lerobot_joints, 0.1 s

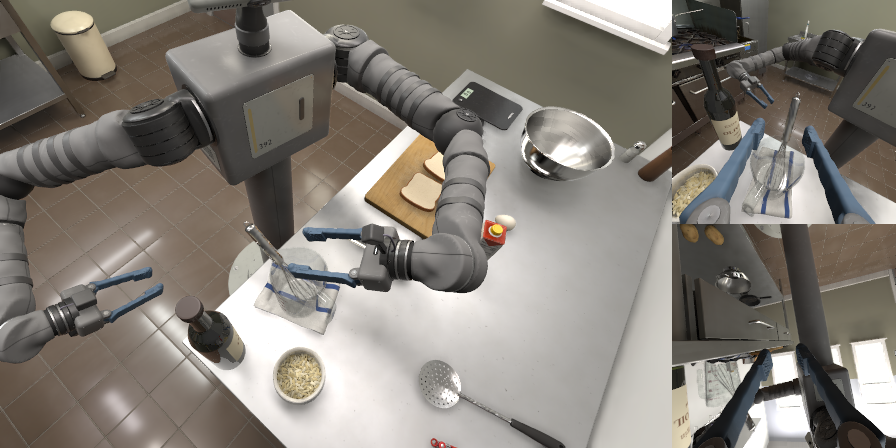R joints 115 129 -128 106 -92 126 -153, 150 -425 14, -4 92 -38, -100 -4 0, 38. L joints 93 4 -83 64 -61 109 -116, 408 -163 259, -75 -50 -43, -55 83 0, 60. Camera 630 -335 815, -36 39 -85, 64 76 8
{"right_j1.pos": 115.5, "right_j2.pos": 129.3, "right_j3.pos": -128.5, "right_j4.pos": 106.1, "right_j5.pos": -91.5, "right_j6.pos": 126.4, "right_j7.pos": -153.0, "right_grip.pos": 31, "left_j1.pos": 92.8, "left_j2.pos": 3.6, "left_j3.pos": -82.9, "left_j4.pos": 64.1, "left_j5.pos": -61.2, "left_j6.pos": 108.8, "left_j7.pos": -116.1, "left_grip.pos": 48}

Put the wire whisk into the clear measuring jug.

{"right_j1.pos": 115.5, "right_j2.pos": 129.3, "right_j3.pos": -128.5, "right_j4.pos": 106.1, "right_j5.pos": -91.5, "right_j6.pos": 126.4, "right_j7.pos": -153.1, "right_grip.pos": 31, "left_j1.pos": 96.2, "left_j2.pos": 2.7, "left_j3.pos": -83.3, "left_j4.pos": 57.5, "left_j5.pos": -62.5, "left_j6.pos": 116.8, "left_j7.pos": -121.3, "left_grip.pos": 48}
